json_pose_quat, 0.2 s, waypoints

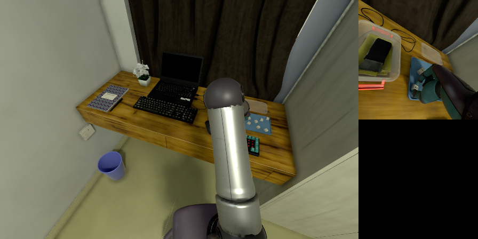R 630 -186 20, 0 0 -100, 78 -63 0, 3, tips 15 34 125, 16 61 126, 7 43 75, -10 40 66, -21 39 59. Base. Camera 22 154 694, 68 1 -74, 1 -100 0
{"arm": {"position": [0.630, -0.186, 0.020], "rotation": [0.002, 0.902, 0.432, -0.001], "gripper": 0.003, "thumb": [0.015, 0.034, 0.125], "index": [0.016, 0.061, 0.126], "middle": [0.007, 0.043, 0.075], "ring": [-0.010, 0.040, 0.066], "little": [-0.021, 0.039, 0.059]}, "base": [0.000, 0.000, 0.000]}

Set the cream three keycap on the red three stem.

{"arm": {"position": [0.630, -0.186, 0.022], "rotation": [0.003, 0.900, 0.436, -0.002], "gripper": 0.000, "thumb": [0.016, 0.038, 0.123], "index": [0.016, 0.054, 0.124], "middle": [0.007, 0.043, 0.072], "ring": [-0.010, 0.040, 0.063], "little": [-0.020, 0.039, 0.056]}}
